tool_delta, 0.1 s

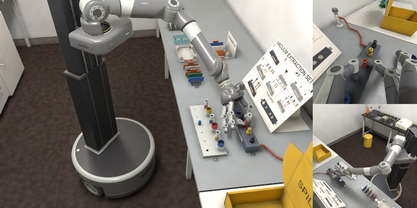R 382 928 914, 40 55 -73, -87 -2 -49, 5, tips 0 -16 174, 30 95 176, 0 13 177, -30 95 176. Base. Camera 1006, -2 67 75, 100 3 0

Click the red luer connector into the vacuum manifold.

R492501504500498500495t500530483i500501500m500454469r500501500 B500500500
